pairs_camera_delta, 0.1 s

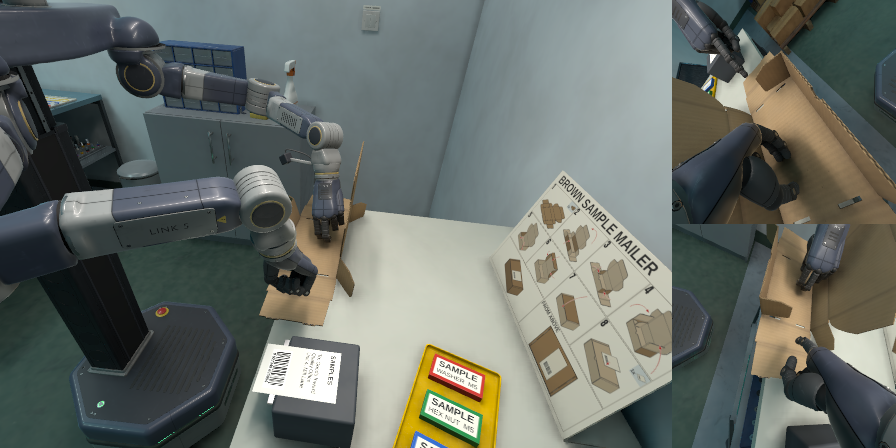R -108 141 585, -25 93 26, 47 -12 87, 0, tips 31 83 87, 27 143 97, 5 40 64, -10 38 59, -21 38 54. L -26 14 863, 11 68 73, 7 -74 67, 34, tips 15 -21 125, 23 -68 123, 6 -73 125, -10 -40 66, -22 -39 60. Base. Camera 1319, 6 -83 -56

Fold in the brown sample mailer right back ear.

R: position x=+29 y=+23 z=-17 rotation rx=+2.1 ry=+2.9 rz=-0.1 thumb thumb_x=+0 thumb_y=+0 thumb_z=+0 index index_x=+0 index_y=+0 index_z=+0 middle middle_x=+0 middle_y=+0 middle_z=+0 ring ring_x=+0 ring_y=+0 ring_z=+0 little little_x=+0 little_y=+0 little_z=+0 | L: position x=-2 y=+16 z=+16 rotation rx=+2.0 ry=-0.2 rz=+0.2 grip=+18 thumb thumb_x=+0 thumb_y=+0 thumb_z=-1 index index_x=+3 index_y=-33 index_z=+1 middle middle_x=+1 middle_y=-3 middle_z=+3 ring ring_x=+0 ring_y=+0 ring_z=+0 little little_x=+0 little_y=+0 little_z=+0 | base forward=+0 left=+0 turn_left=+0.0
